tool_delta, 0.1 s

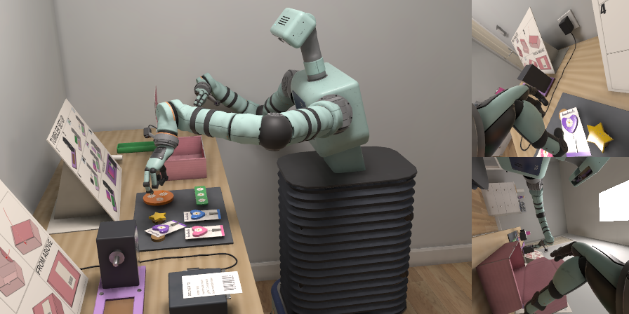R -166 543 1929, -42 60 -68, 29 -62 -73, 81, tips 13 -10 103, 18 89 104, 3 90 105. L -221 574 1277, 2 100 -2, 31 1 95, 31, tips 13 -9 92, 13 -70 93, 5 -37 63. Base. Camera 690, -1 36 93, 100 3 0

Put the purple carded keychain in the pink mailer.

R500500500t500500500i500500500m500500500 L498496506501499529502t500501500i500499500m500500501 B500500500
